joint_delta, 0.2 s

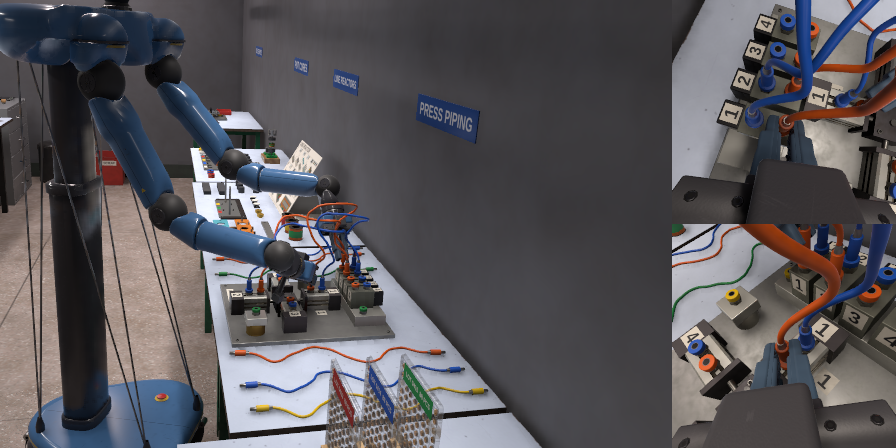R joints 13 25 60 57 -83 -92, 625 -153 902, 25 80 -55, 95 -30 0, 12. L joints -12 37 54 33 -67 -57, 701 -30 934, 30 -57 -77, -89 -46 0, 12. Torso joints 737. Base. Camera 816 -1772 1559, -8 95 -29, 99 10 7

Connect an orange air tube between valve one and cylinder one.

R499504488497505495488 L499502489497505498488 B500500500
